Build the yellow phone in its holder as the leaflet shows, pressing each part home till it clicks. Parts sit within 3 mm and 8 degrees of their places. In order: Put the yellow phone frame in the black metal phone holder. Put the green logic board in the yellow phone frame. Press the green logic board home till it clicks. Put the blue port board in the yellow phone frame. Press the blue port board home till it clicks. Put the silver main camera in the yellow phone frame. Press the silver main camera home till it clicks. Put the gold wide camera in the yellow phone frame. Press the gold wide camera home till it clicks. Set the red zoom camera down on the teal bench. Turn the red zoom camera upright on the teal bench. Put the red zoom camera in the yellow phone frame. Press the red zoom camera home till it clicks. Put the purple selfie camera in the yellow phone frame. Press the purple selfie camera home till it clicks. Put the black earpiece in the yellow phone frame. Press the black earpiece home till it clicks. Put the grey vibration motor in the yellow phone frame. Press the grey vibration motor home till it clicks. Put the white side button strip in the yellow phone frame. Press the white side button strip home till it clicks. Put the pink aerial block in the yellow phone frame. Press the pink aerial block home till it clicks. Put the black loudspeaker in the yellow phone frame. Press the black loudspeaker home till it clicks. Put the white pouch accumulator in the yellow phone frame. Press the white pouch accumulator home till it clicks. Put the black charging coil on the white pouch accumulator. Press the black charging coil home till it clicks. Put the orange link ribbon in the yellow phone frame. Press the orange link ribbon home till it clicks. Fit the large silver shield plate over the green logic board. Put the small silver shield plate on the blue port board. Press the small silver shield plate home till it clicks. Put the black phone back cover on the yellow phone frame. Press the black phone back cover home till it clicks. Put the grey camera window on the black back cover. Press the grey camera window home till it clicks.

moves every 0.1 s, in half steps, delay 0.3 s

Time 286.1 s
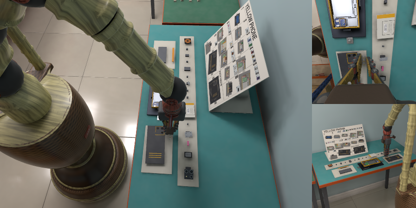C560 R511696336501600500600499493016e445545343

hold
hold
R497506497
R497514497
R497516497
R497508499500500500484
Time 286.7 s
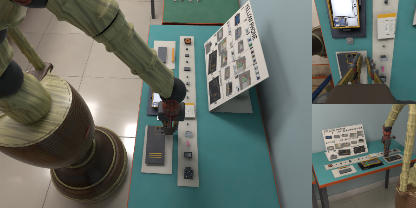C560 R511697336501600500600499493016e446546343

hold
hold
R499496498
hold
hold
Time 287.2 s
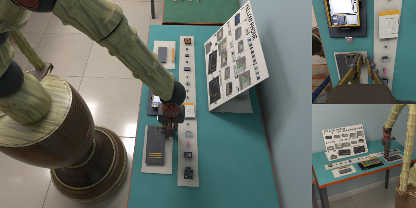C560 R511700336501600500600499493016e447548343

hold
hold
R497494499
R497478503
R497460511501500497500
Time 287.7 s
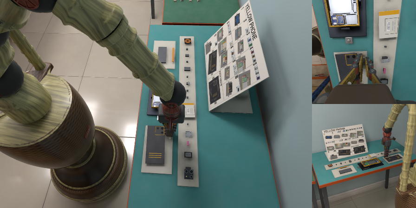C560 R511700336501600500600499493006e447548342

R498446543504500494500
R495448580509500490500
R494464608512500485500
R492484621514500485500
R493496623514500485500
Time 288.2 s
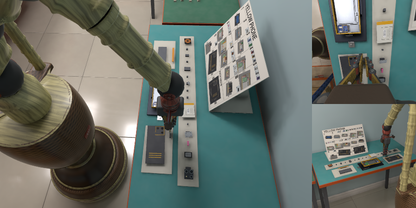C560 R511692342504600502600496493006e442543345

R495498618516500484500
R493502604515500487500
R495502584511500488500
R496506556508500493500
R496506533507500496500
